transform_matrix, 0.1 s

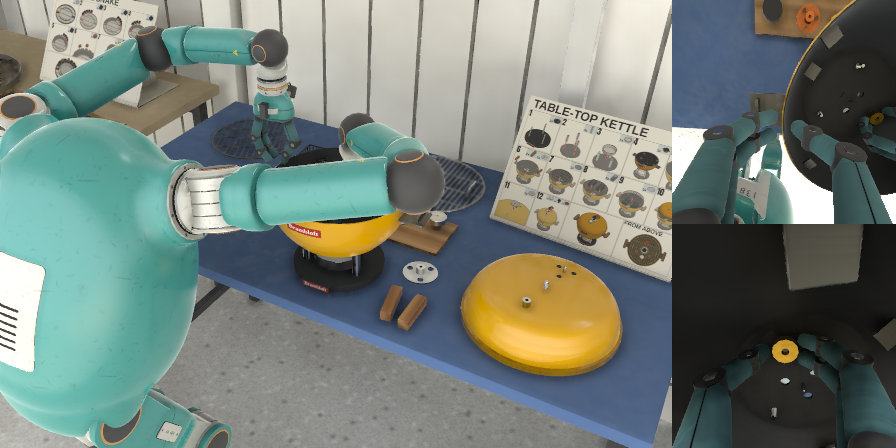R 376 -331 121, 0 0 -100, -68 73 -1, 30, tips 0 -25 146, 12 23 147, -12 23 147. L 403 -121 234, 0 -1 -100, 2 -100 1, 14, tips 0 16 145, 12 -15 146, -12 -15 146. Base. Camera -687 -912 987, 71 42 -57, 51 -86 -1
right matrix: -0.732 -0.681 0.002 0.376 -0.681 0.732 -0.005 -0.331 0.002 -0.005 -1.000 0.121; gripper: 0.030; thumb: 0.000 -0.025 0.146; index: 0.012 0.023 0.147; middle: -0.012 0.023 0.147
left matrix: 1.000 0.025 -0.003 0.403 0.025 -1.000 -0.014 -0.121 -0.003 0.014 -1.000 0.234; gripper: 0.014; thumb: 0.000 0.016 0.145; index: 0.012 -0.015 0.146; middle: -0.012 -0.015 0.146
base: 0.000 0.000 0.000

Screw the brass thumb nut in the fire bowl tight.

right matrix: -0.301 -0.954 0.006 0.376 -0.954 0.301 -0.012 -0.330 0.010 -0.009 -1.000 0.121; gripper: 0.032; thumb: 0.000 -0.024 0.146; index: 0.012 0.024 0.147; middle: -0.012 0.025 0.147
left gripper: 0.015; thumb: 0.000 0.017 0.145; middle: -0.012 -0.016 0.146
